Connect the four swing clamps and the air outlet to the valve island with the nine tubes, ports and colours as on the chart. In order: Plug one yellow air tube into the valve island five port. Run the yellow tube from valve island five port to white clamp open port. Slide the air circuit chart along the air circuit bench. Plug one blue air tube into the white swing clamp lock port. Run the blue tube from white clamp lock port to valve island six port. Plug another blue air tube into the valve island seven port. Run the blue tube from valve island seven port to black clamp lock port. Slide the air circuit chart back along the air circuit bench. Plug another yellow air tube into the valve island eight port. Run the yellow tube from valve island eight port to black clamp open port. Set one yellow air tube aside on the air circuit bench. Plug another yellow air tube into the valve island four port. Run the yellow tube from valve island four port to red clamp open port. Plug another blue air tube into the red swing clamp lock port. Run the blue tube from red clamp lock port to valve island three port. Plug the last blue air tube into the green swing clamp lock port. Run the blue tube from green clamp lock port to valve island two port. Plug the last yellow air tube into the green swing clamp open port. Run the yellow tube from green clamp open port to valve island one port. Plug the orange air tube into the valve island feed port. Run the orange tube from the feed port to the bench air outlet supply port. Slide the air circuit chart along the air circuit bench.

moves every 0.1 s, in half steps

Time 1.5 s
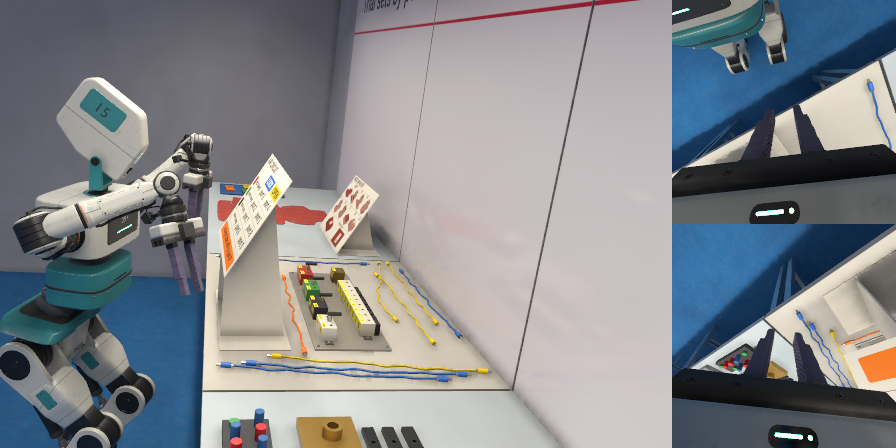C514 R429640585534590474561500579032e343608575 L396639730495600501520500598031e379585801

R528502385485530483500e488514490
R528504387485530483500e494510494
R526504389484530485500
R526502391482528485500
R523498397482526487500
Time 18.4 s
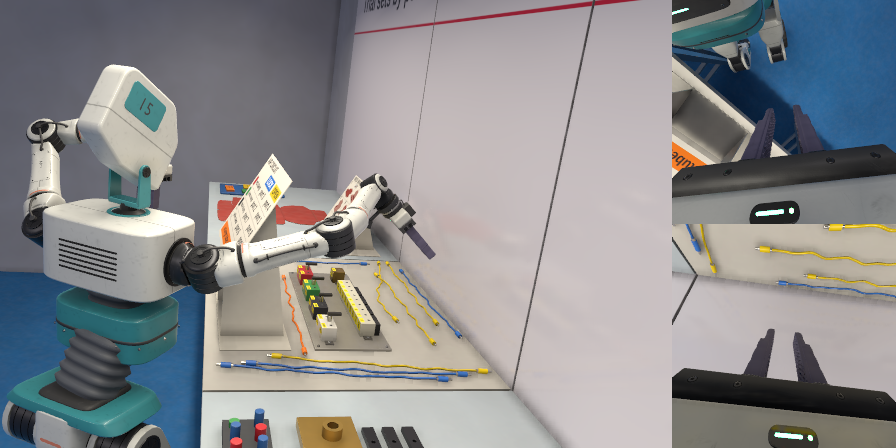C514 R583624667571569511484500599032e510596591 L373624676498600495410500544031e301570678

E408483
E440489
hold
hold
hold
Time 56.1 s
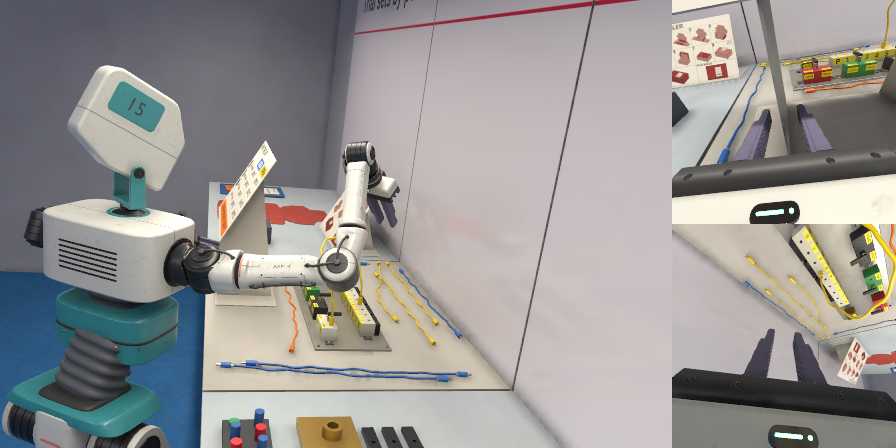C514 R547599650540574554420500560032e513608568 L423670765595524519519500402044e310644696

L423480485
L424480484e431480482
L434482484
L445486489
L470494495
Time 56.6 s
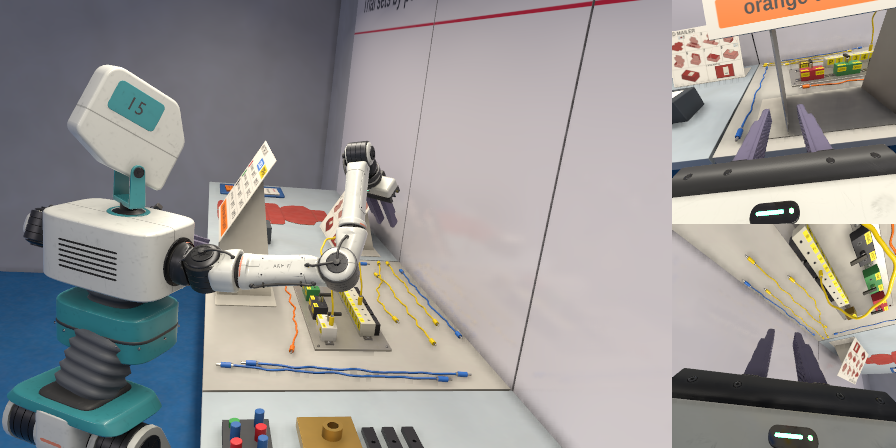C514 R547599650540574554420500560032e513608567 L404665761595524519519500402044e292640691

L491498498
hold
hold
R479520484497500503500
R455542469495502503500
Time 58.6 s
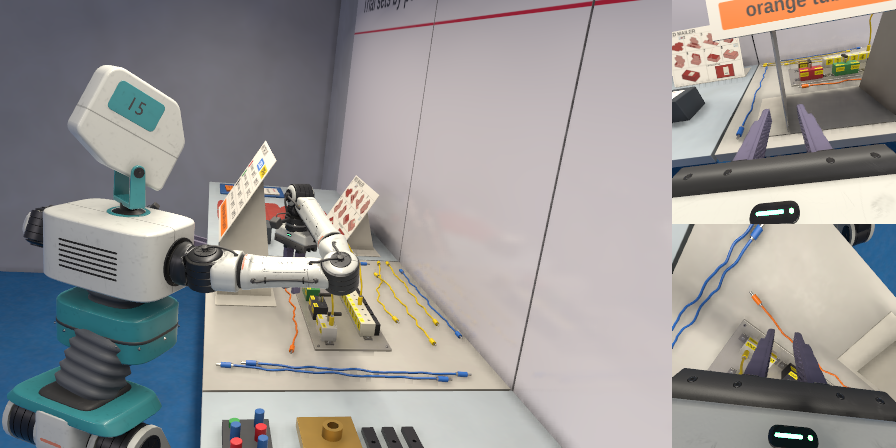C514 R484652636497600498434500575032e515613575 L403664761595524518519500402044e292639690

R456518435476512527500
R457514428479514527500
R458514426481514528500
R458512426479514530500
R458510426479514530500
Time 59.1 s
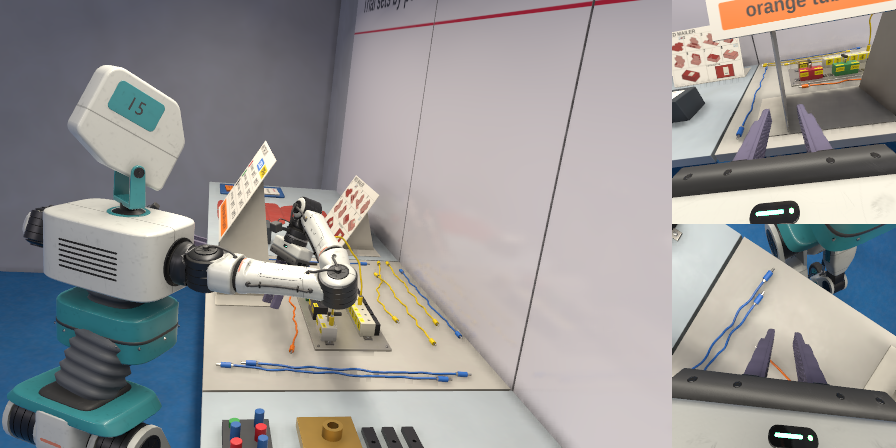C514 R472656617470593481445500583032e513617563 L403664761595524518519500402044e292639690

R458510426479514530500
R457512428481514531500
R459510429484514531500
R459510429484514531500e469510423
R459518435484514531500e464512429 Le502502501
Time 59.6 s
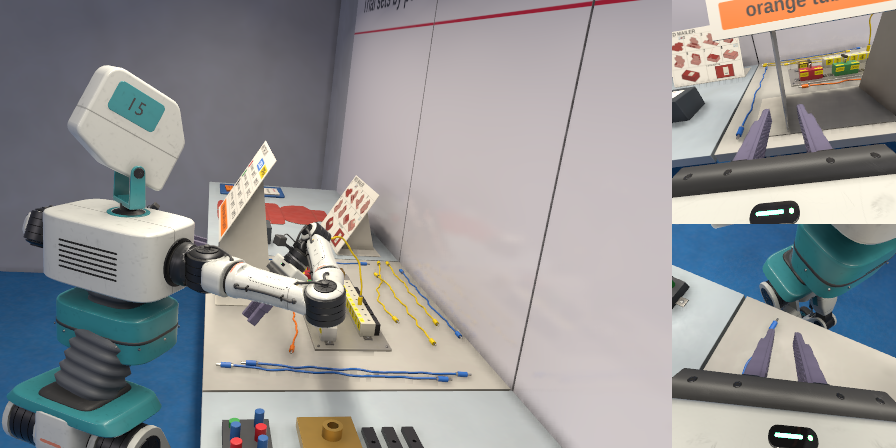C514 R460659597442577473457500590032e507620544 L403664761595524518519500402044e292640690

R462530443485514532500
R466546454486514531500
R471560464488512529500
R477562477490508523500
R486554488493506517500
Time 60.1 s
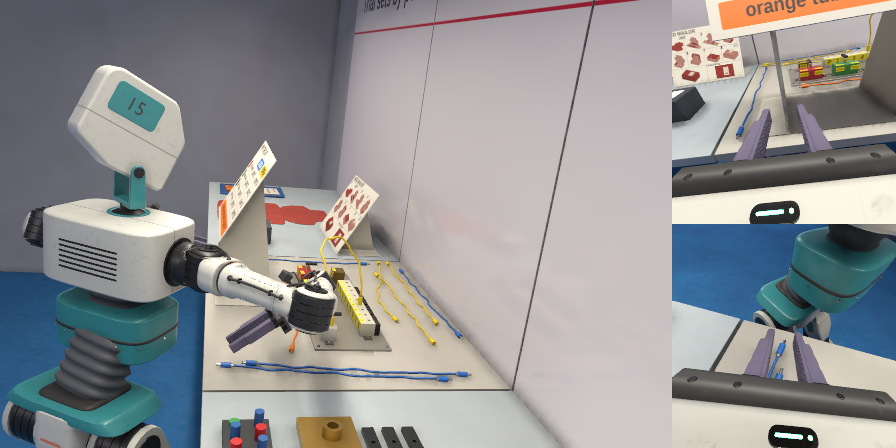C514 R452673587421555472467500594032e500619532 L403664761595524518519500402044e292640690

R494530495
R498510499499502502500
hold
hold
R497518500
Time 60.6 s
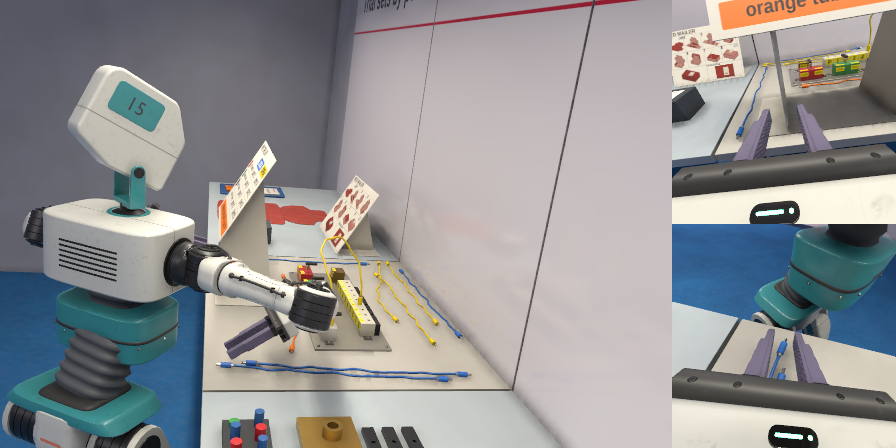C514 R451676587419553473468500595032e500619533 L403664761595524518519500402044e292640690

R493536499
R494538498
R498532499
R500520500
R499510502
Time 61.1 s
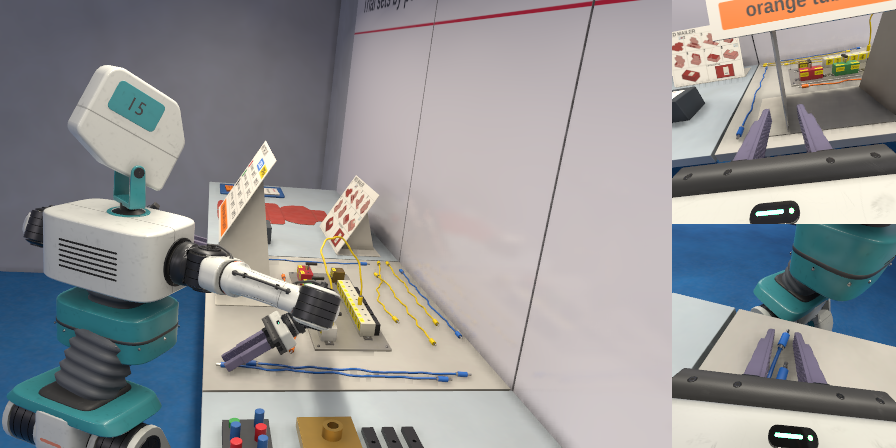C514 R450684587419553473468500595032e502619536 L403664761595524518519500402044e292640690

R500504500
hold
R500502500500500500469
hold
hold
hold
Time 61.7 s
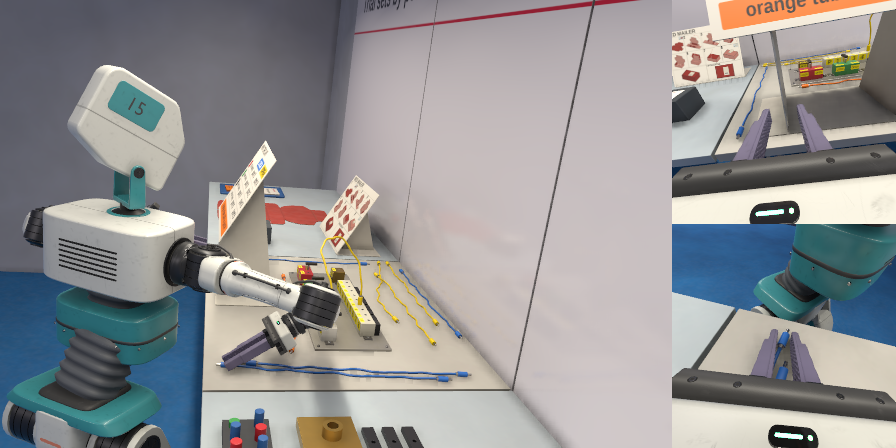C514 R450684587419552473468500595013e502619536 L403664761595524518519500402044e292640690

R498502499501500498500
hold
hold
hold
R500476500e493506486
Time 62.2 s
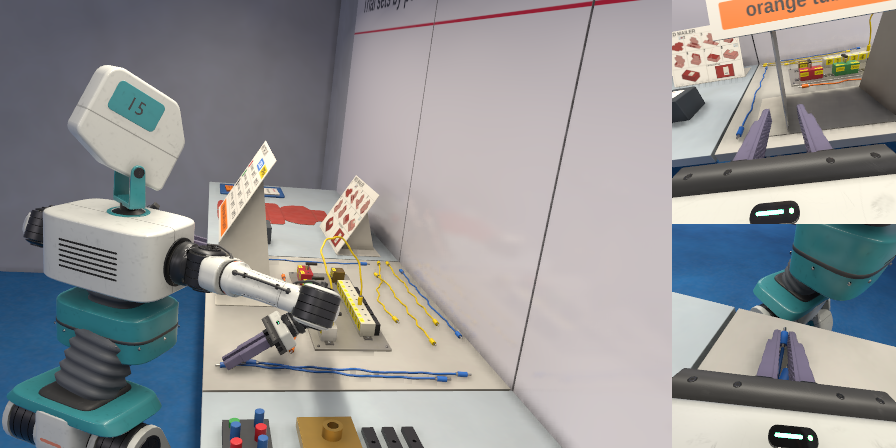C514 R450684587419553473468500595013e502619536 L403664761595524518519500402044e292640690

R502448504
R507430522502498494500
R513428543503498487500
R513440564507496477500
R511454579511494472500
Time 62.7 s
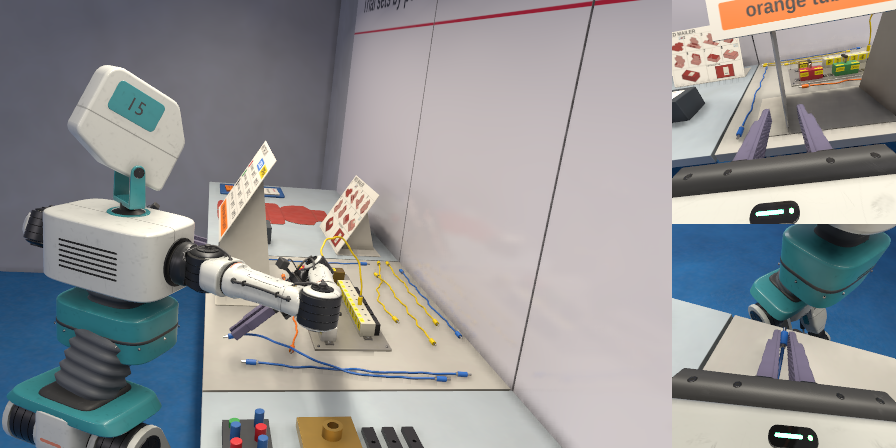C514 R453667597429565474466500594013e504620538 L403664761595524518519500402044e292640690

R511460584514494469500
R513462586513496467500
R515464583513498467500
R519466581515498468500
R525470575515498468500
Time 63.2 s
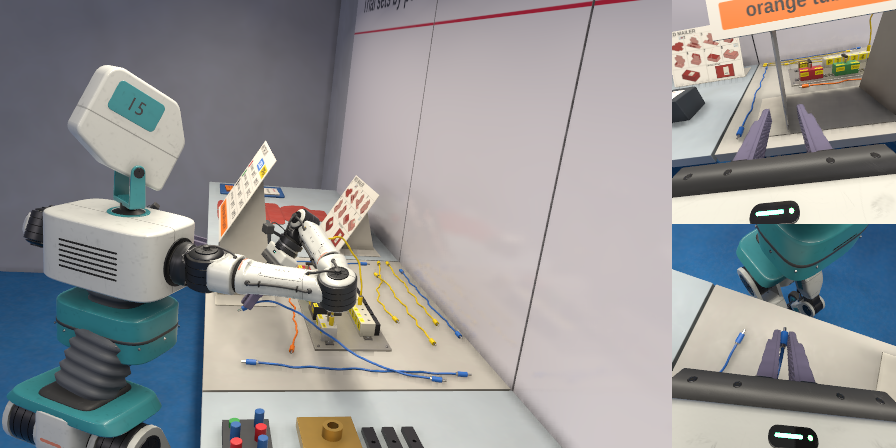C514 R458657620453586481462500593013e513618562 L403664761595524518519500402044e292640690

R530476569516498466500e509474569
R537482561515500465500e505474555
R545486555513504467500e501478544
R553492549513506467500e501484530
R557496542515506465500e500486518
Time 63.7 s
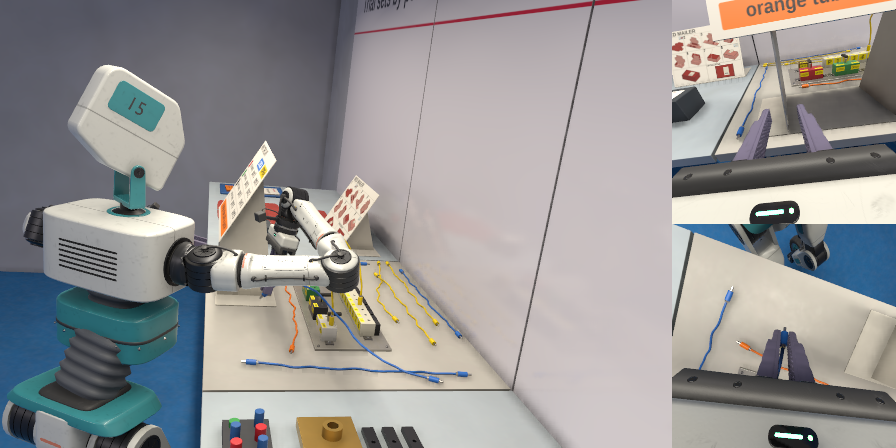C514 R470653635483598493465500594012e514612576 L403664761595524518519500402044e292640690

R563502534515508465500
R570506527512508465500
R575510521511510467500
R575512518511512467500
R575512518509512465500
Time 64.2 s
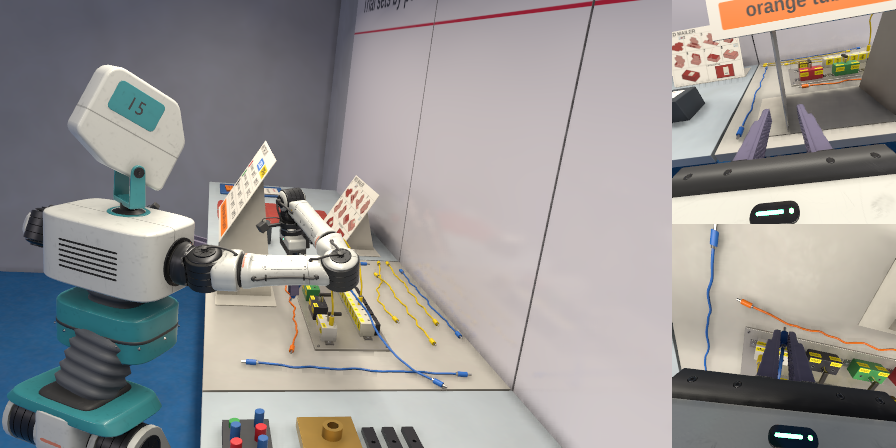C514 R489655642514599504474500597013e514611577 L403664761595524518519500402044e292640690

R575510518509510465500
R567506521509508465500
R558502525508508464500
R546502530508506464500
R537504530506504468500
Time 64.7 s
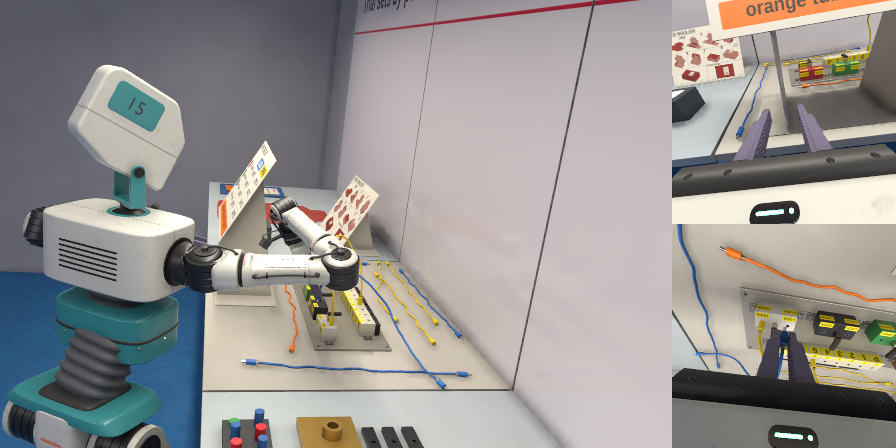C514 R505657648545589509481500598013e515612580 L403664761595524518519500402044e292640690

R533520523506502478500
R529538515504500490500e500508497
R526546507e501510487
R520540504e501508487
R511524502e500506494
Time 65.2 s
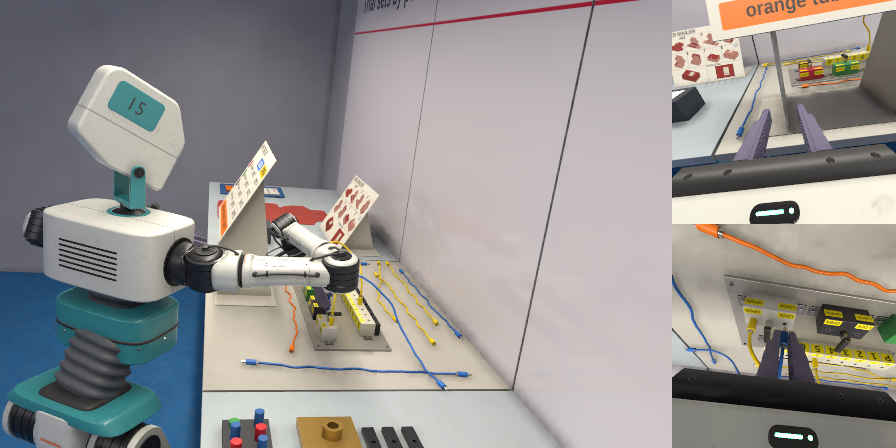C514 R512666651552585510482500598013e515614580 L403664761595524518519500402044e292640690

R503508500
hold
hold
hold
hold
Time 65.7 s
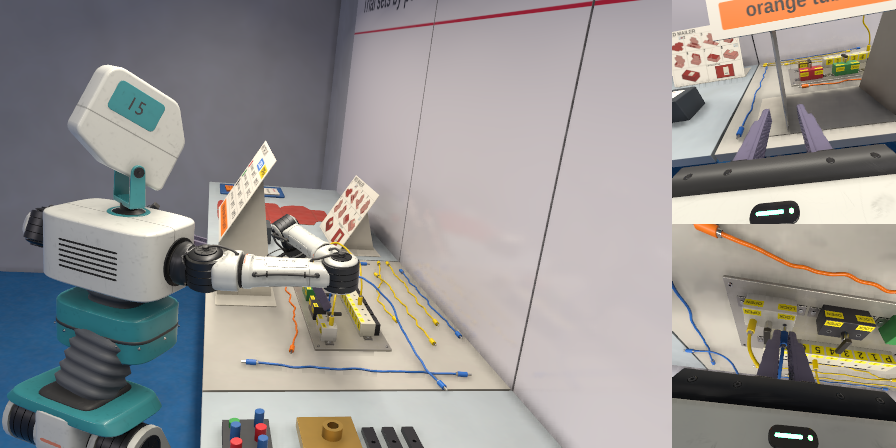C514 R512667651552585510481500598013e515615580 L403664761595524518519500402044e292640690

hold
hold
R501504498
R501506498
R500510500
R500510500
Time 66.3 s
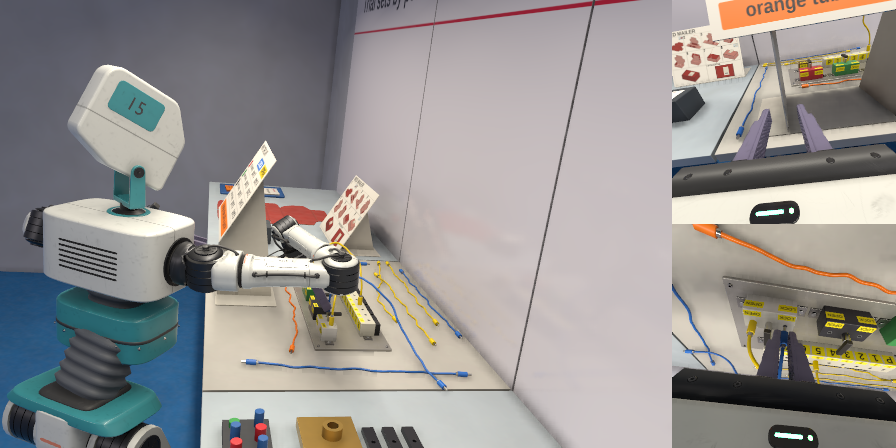C514 R512667651552585510481500598013e515615579 L403664761595524518519500402044e292640690

R500510500
R500510500
R500508500
hold
R500506500
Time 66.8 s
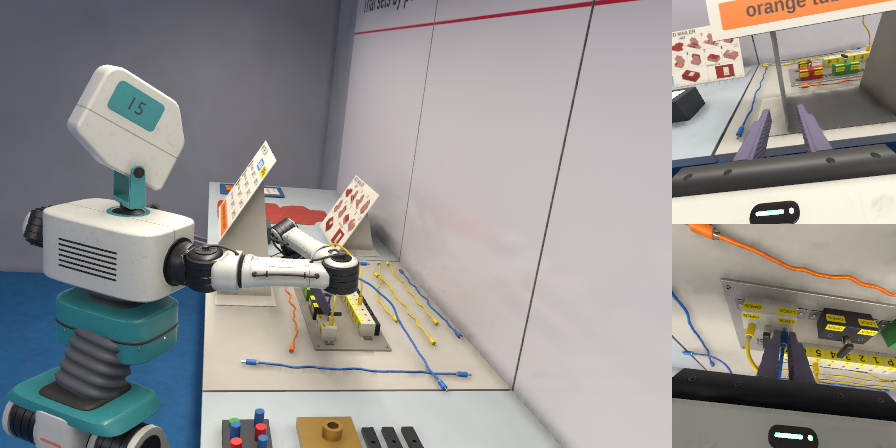C514 R512669651552585510481500598013e515616579 L403664761595524518519500402044e292640690

hold
hold
hold
R500516500
R500526500
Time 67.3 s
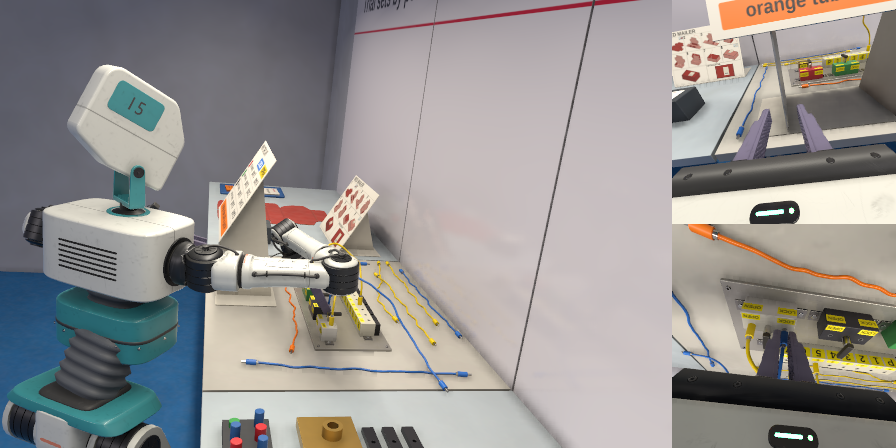C514 R512670651552585510481499598013e515616580 L403664761595524518519500402044e292640690

R500532500
R500536500
R500530500
R501530498
R500524500
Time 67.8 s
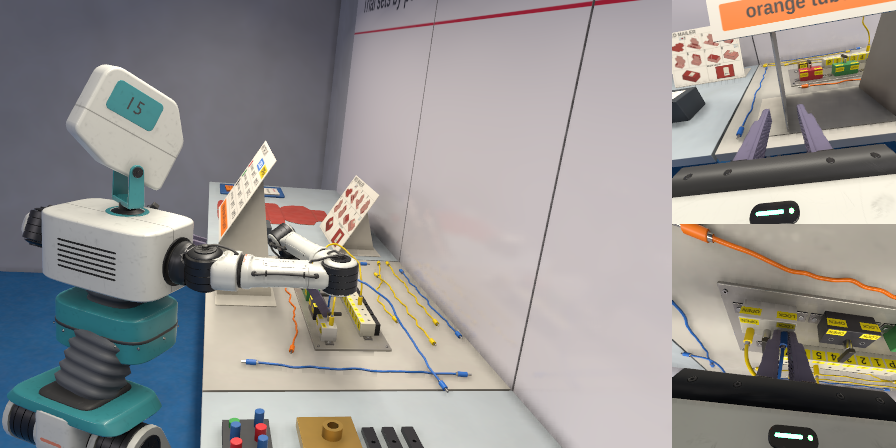C514 R512672651554583511482499598013e515617580 L403664760595524518519500402044e292640690

R500516500
R500514500
hold
hold
hold
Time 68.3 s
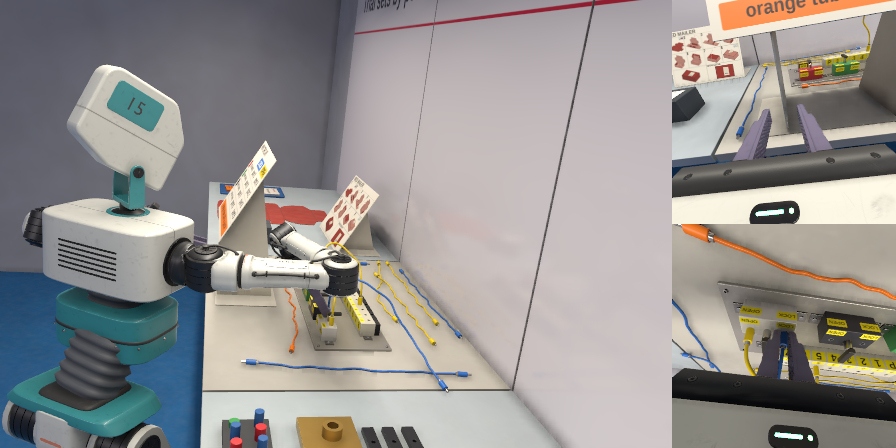C514 R512672651553584511482499598013e515617580 L403664761595524518519500402044e292640690

hold
hold
hold
R500506500
R500500500
R500498500
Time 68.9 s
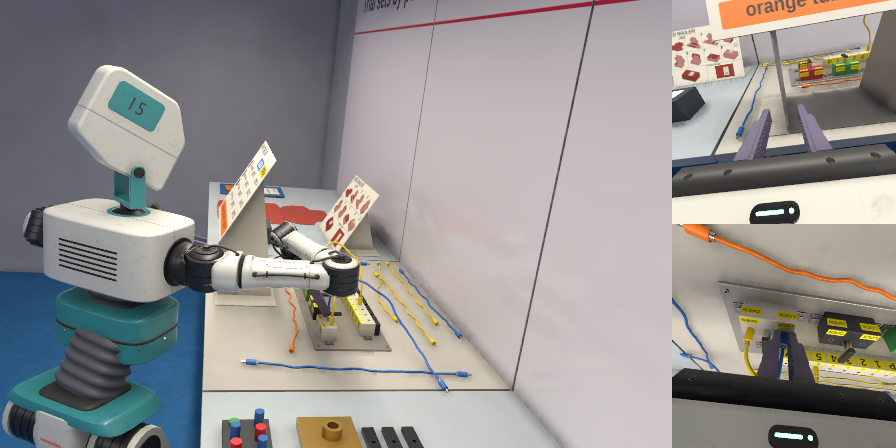C514 R512672651552585510481500598013e515616580 L403664761595524518519500402044e292640690

R500498500499500502510
R500498500500500500508
hold
hold
hold
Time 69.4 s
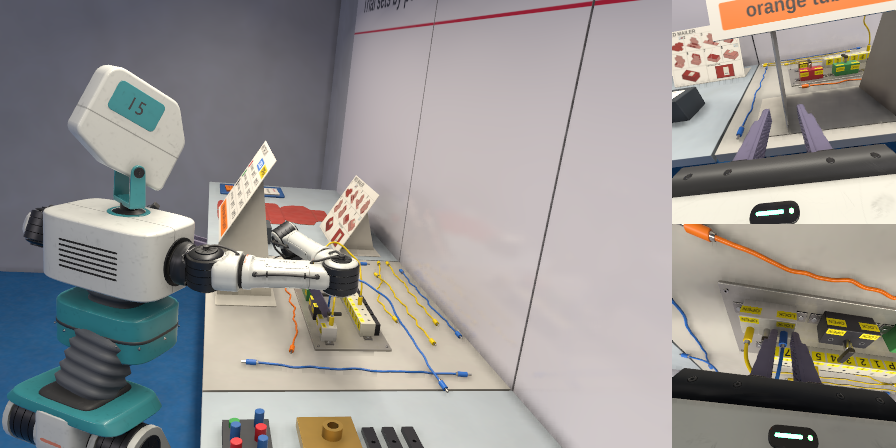C514 R512671652552585510481500598022e515616579 L403664761595524518519500402044e292640690

hold
R497496497
R483480495
R468462494
R463442491500502500500
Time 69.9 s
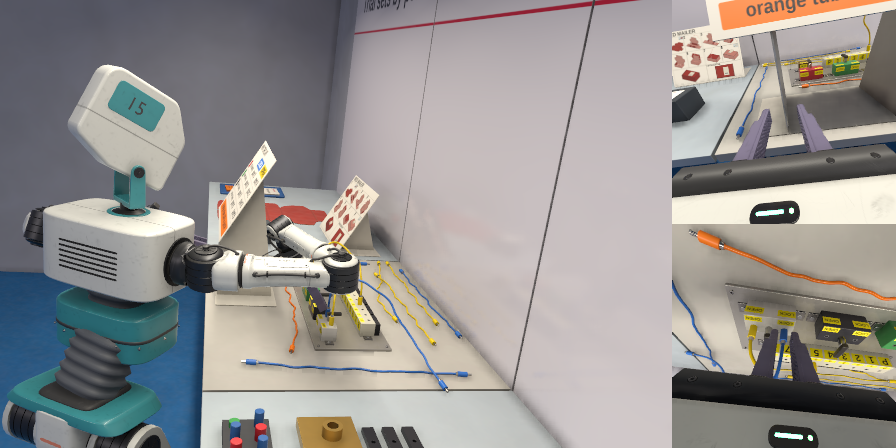C514 R508666650552585510481499598021e515615581 L403664761595524518519500402044e292640690

R461430490499504502500
R461418487499506502500e492452527
R462408485497508500500e487424521
R480406472499514502500e480410496
R504414459499524502505e479414466
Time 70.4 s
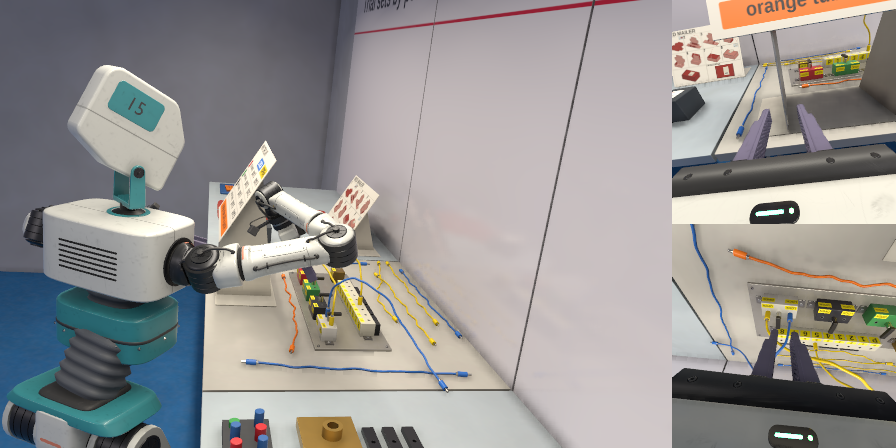C514 R500642645552585505490500600021e512600584 L403664761595524518519500402044e292640690

R545452449499530504500e487452446
R577492445499534504500e500496433
R594516444500534506500e504524435
R596522446500534503511e505532443
R597526447500534503500e503532452
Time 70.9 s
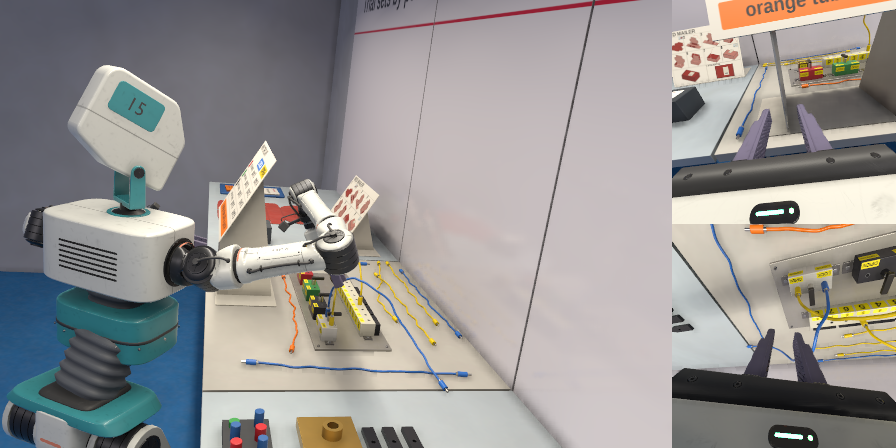C514 R521642630547588490522500598032e511598568 L403664761595524518519500402044e292640690

R597528447500532503500e503538457
R597528447502532501500e502538464
R596528446500532500500e501534474
R594526447500532500500e502534480
R593528446500532500500e504538490
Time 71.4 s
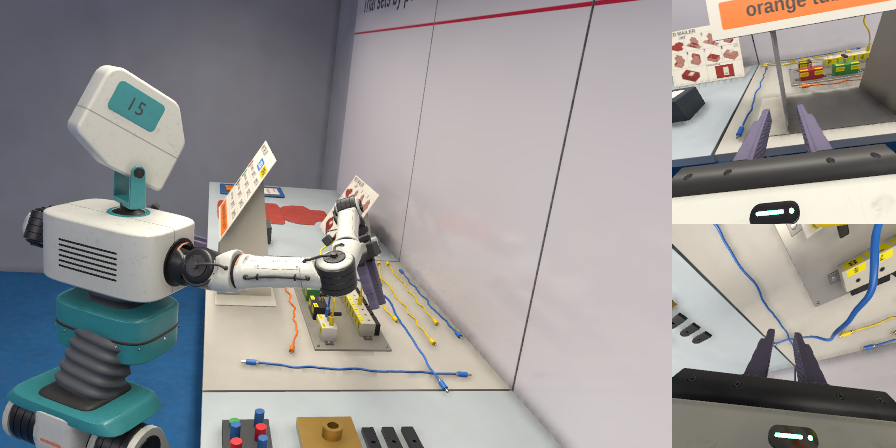C514 R547649616538590478550500587032e512608559 L403664761595524518519500402044e292640690

R594530444500532500500e504536493
R596532443500532500500e503526497
R593536443501532498500e503516503
R589540445501530498500
R580546448501528498500
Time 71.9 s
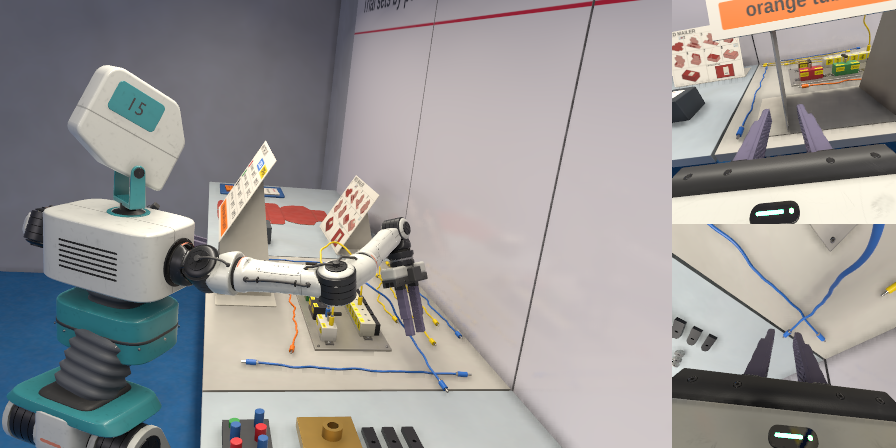C514 R571659600528591469573501568032e512613559 L403664761595524518519500402044e292640690

R572550454501524498500
R564554458501522498500
R558558461501520498500
R549554466501518498500
R538548475501514498500e504510522
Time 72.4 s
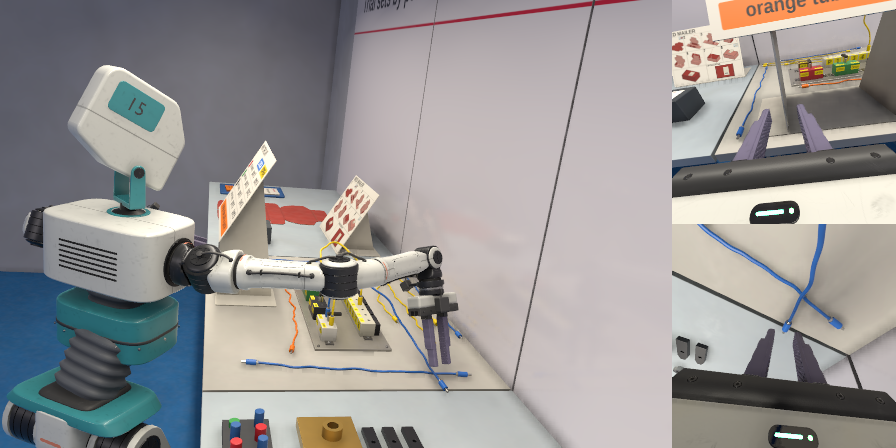C514 R586674590520592465586501552032e513612565 L403664761595524518519500402044e292640690

R523530486
R510512495500502497500
hold
hold
R500510500500508500500
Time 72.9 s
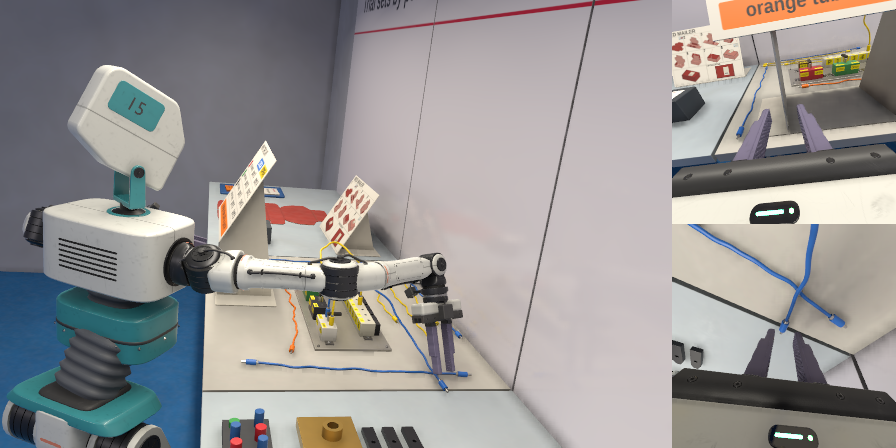C514 R588677589520591465587500549032e514614567 L403664761595524518519500402044e292640690

R501520498500518500500
R500524500500522500500
R500526500500522500500
R500530497500516500500
R500530500500508500500
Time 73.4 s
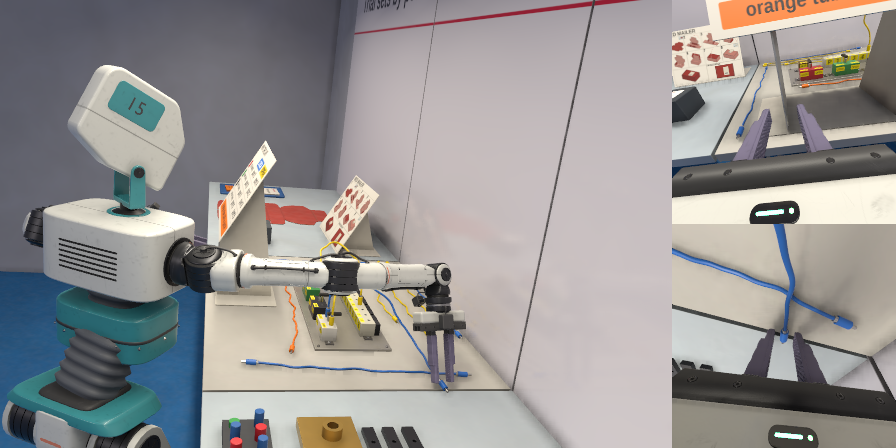C514 R588684588513591462594500533032e515614575 L403664761595524518519500402044e292640690

R500520500500504500500
R500510500
hold
hold
R500504500502500501468
hold
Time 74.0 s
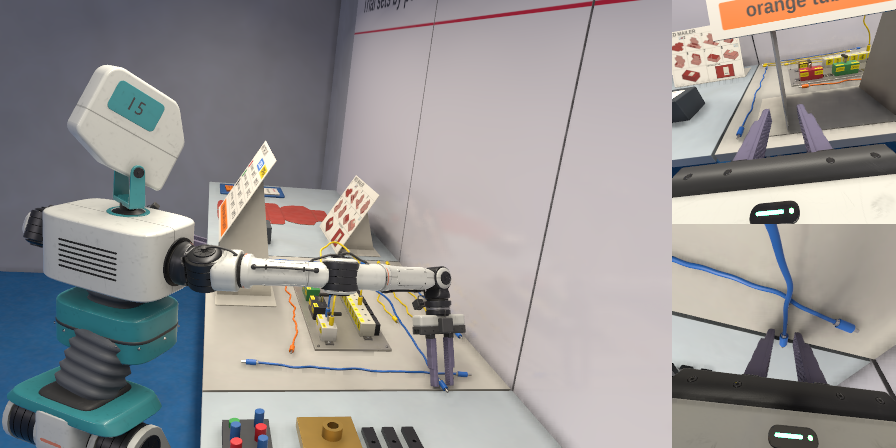C514 R588685588513591461595500532032e515615576 L403664761595524518519500402044e292640690

hold
hold
hold
hold
hold
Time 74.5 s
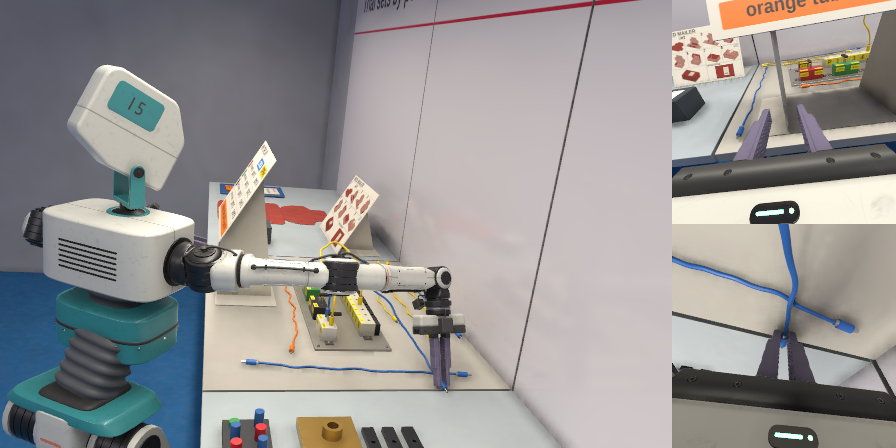C514 R587685588513592462595500532013e515615576 L403664761595524518519500402044e292640690

hold
hold
R499480502502498501500
R495452509504498501500
R483432528514498505500
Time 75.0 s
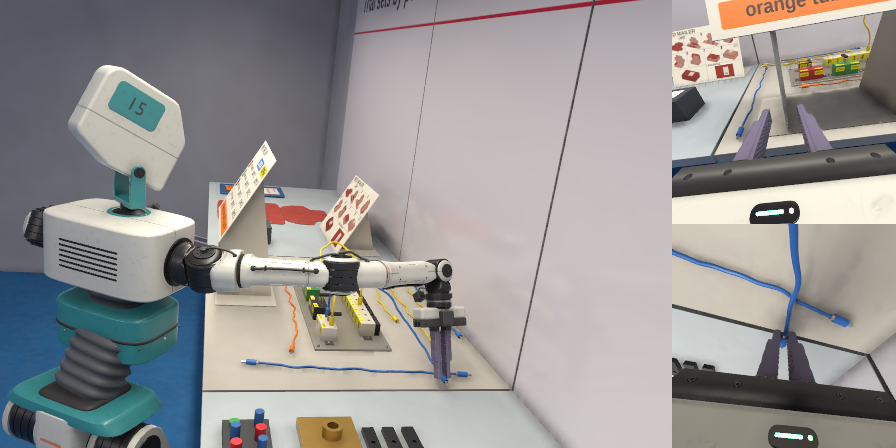C514 R587679590512593465594500533013e515614574 L403664761595524518519500402044e292640690

R473426548523498510500
R464432562529498512500
R459442571532498512500
R455452575533498513500
R453460581533498513500
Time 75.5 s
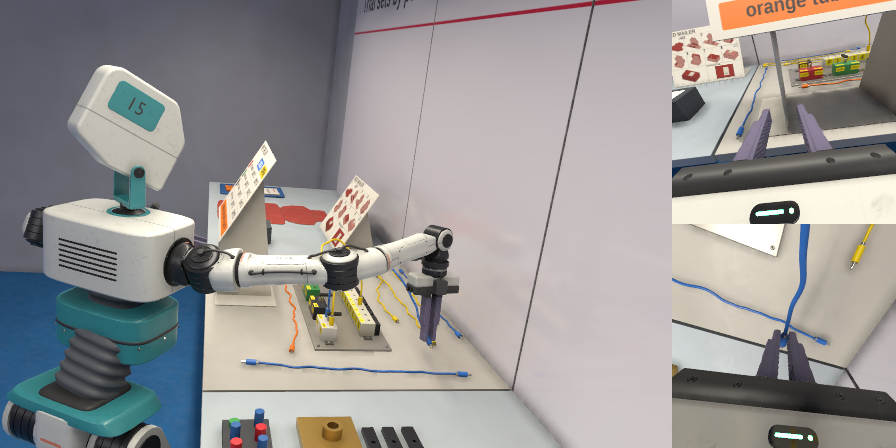C514 R578664606504599490594500535013e514610571 L403664761595524518519500402044e292640690

R453466584533496513500
R453466584533496513500
R451468582532498515500
R451472582534498516500
R453474581535496515500
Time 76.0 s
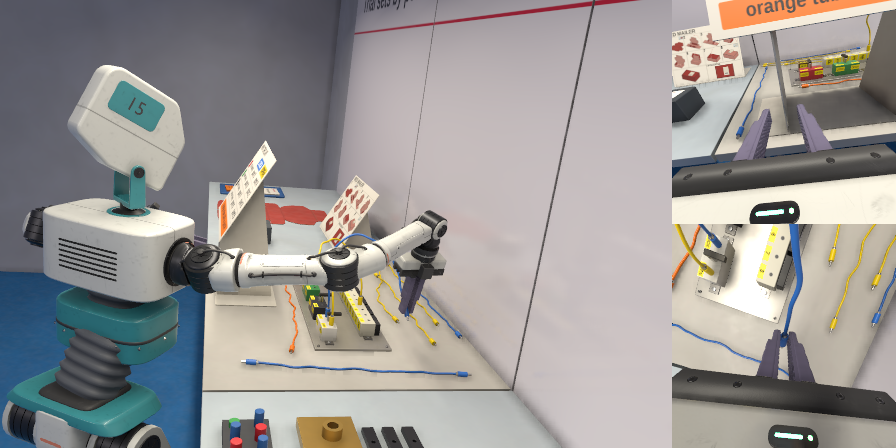C514 R563654631490596524592500538013e514609570 L403664761595524518519500402044e292640690

R453476581533496513500e499500492
R453478581533498513500
R453480581535498515500
R454482579534496516500
R455484578534496516500
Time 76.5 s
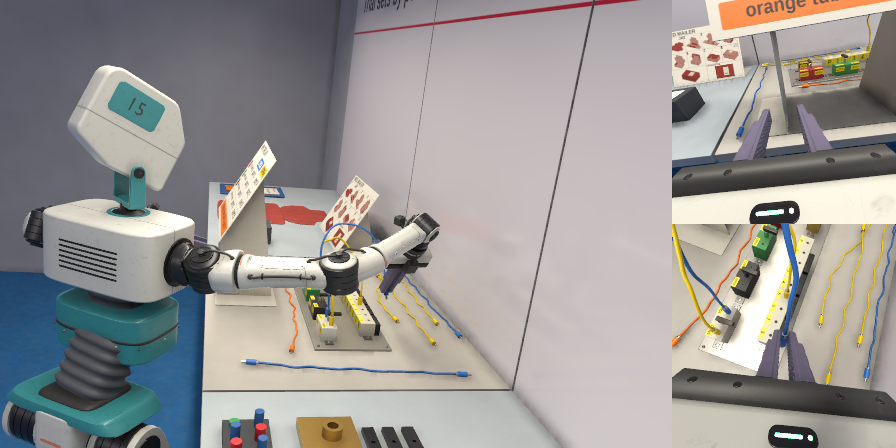C514 R551648653476582551591501541013e514611568 L403664761595524518519500402044e292640690

R455496575535498515500
R458510572533498513500
R462528565532496515500
R467546556529498515500
R478554537522500511500
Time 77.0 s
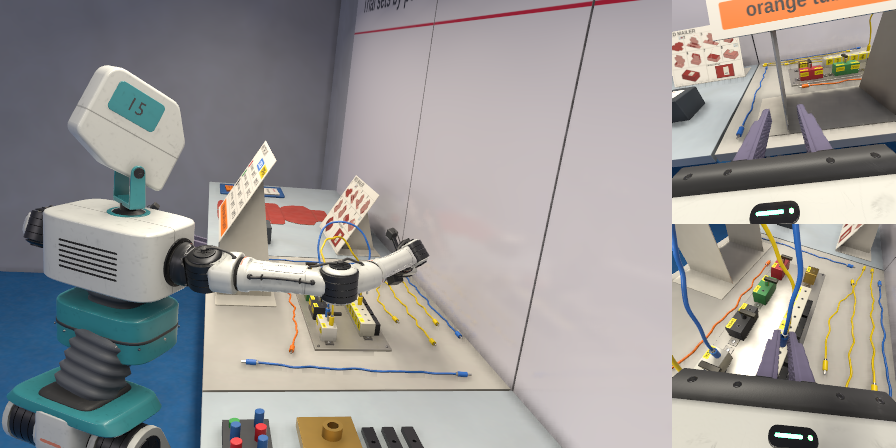C514 R541653670466563570590501543013e514616567 L403664761595524518519500402044e292640690

R490556520513500506500
R496554507
R499548502
R500528497
hold
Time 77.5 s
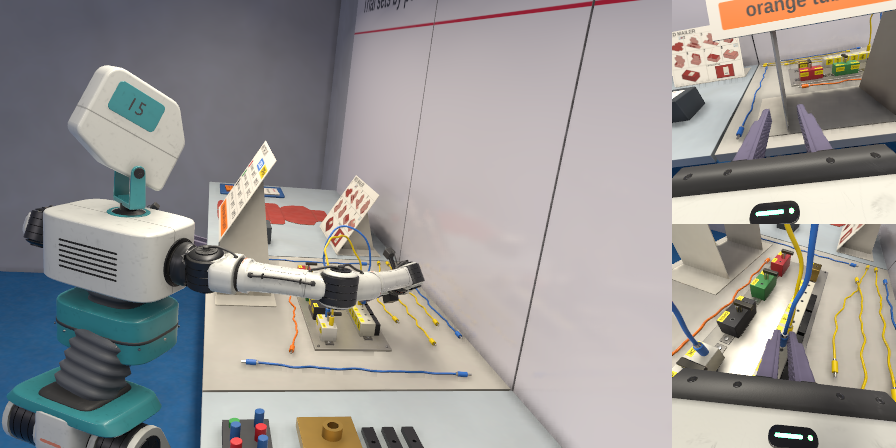C514 R539665672464557574590501543013e514619567 L403664761595524518519500402044e292640690

hold
hold
hold
hold
hold
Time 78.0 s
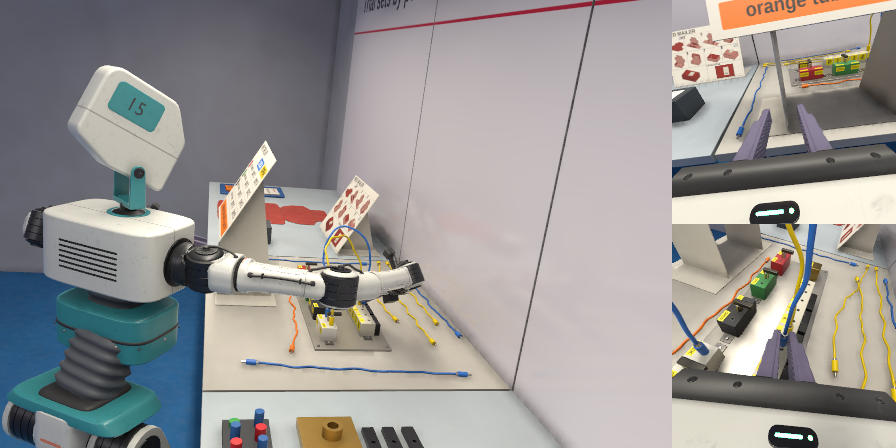C514 R539665672464557574590501543013e514619567 L403664761595524518519500402044e292640690

hold
R500506503
R500510503
R499512502
R500510500
R500510500
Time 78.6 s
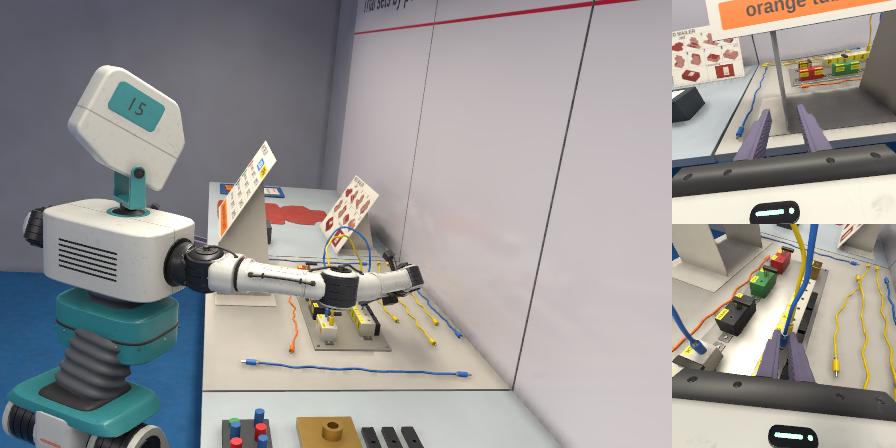C514 R539667673464557574590500543013e514619567 L403664761595524518519500402044e292640690

R500514500
R500516500
R500516500498500499500
hold
hold
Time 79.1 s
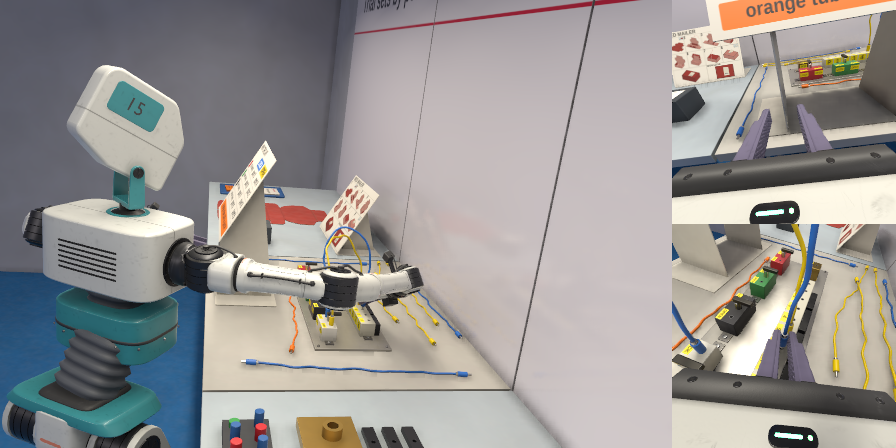C514 R539667673464556575590500543013e514620567 L403664761595524518519500402044e292640690

R500510500
R500506500
R500502500
R501502498
R501504498
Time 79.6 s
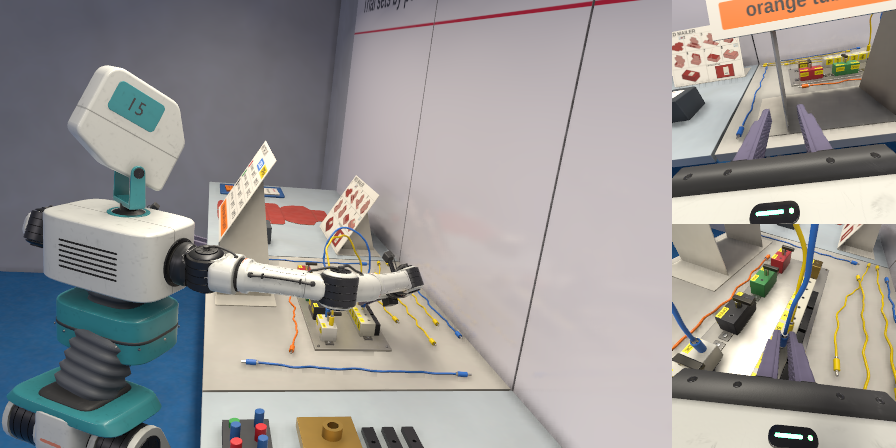C514 R539668672464557574590500544013e514620567 L403664761595524518519500402044e292640690

R501508498
R501510498
hold
hold
R501518498
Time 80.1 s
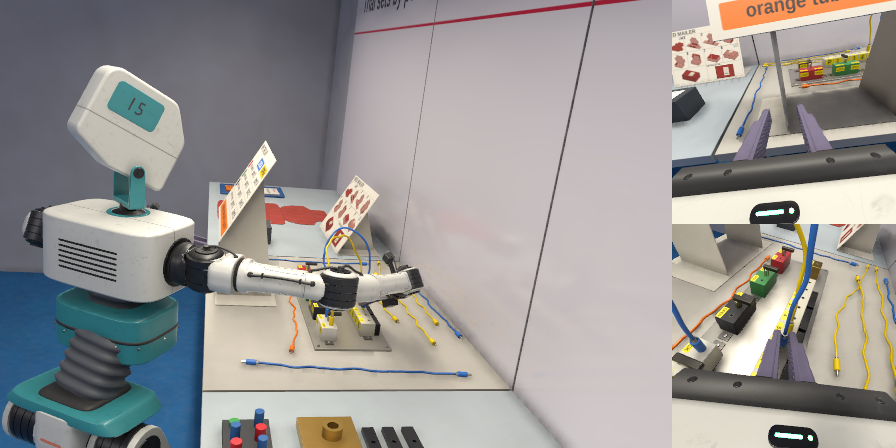C514 R539668672464556574590500543013e514620567 L403664761595524518519500402044e292640690

R500530500
R500536500
R500542500
R500536500
hold
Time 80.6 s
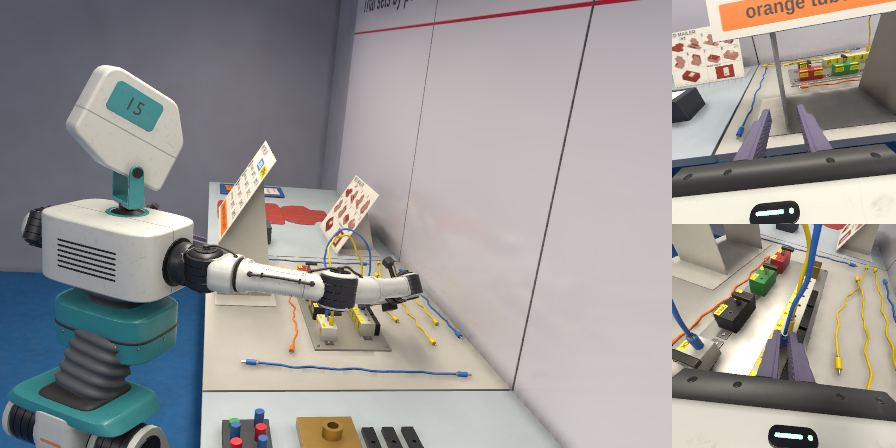C514 R539670672464554576590499543013e514621567 L403664760595524518519500402044e292640690

R500530500
R500524500e502494504
R500522500
hold
hold
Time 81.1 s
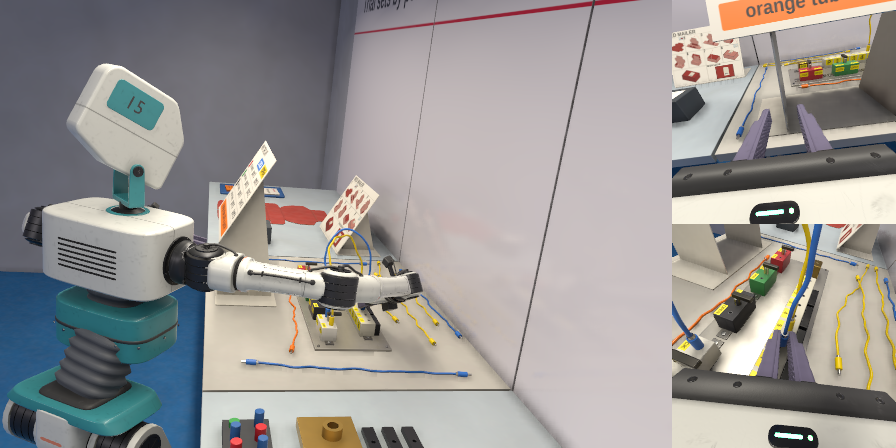C514 R539670672464555575590500543013e514620567 L403664760595524518519500402044e292639690

hold
R500510500
R500502500
R500498500
R500498500498500499510
